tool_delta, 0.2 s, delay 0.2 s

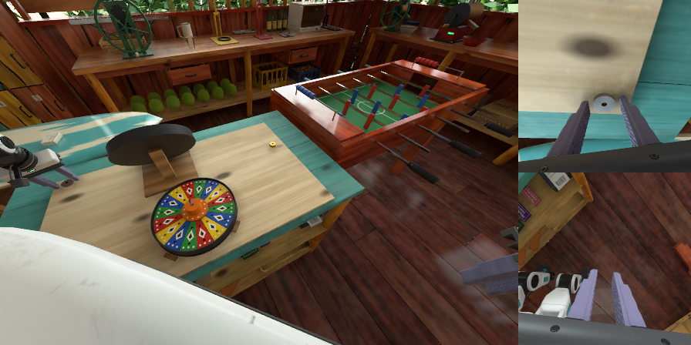R 415 375 59, 0 100 0, 92 0 -39, 25. L -753 526 416, -25 92 29, -75 0 -66, 50. Base. Head 18 49. Camera 558, 0 75 66, 100 0 0

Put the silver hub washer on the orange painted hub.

R500500500 L500499500500500500460 B500500500
